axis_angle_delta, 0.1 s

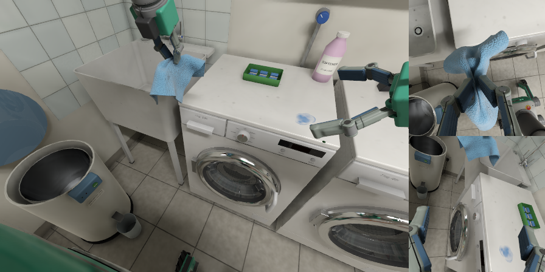R 423 -84 1100, 40 73 -55, 91 -27 31, 116. L 516 259 1089, 37 -2 -93, -4 -100 1, 8. Base. Camera 119 29 1274, 65 23 -73, 34 -94 0

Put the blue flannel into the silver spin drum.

right position: 0.0 0.0 0.0; rotation: 0.97 -0.26 -0.01 0.2
left position: 0.0 0.0 0.0; rotation: 0.22 -0.04 0.97 0.3; gripper: 0.5
base: -1.9 5.3 2.2
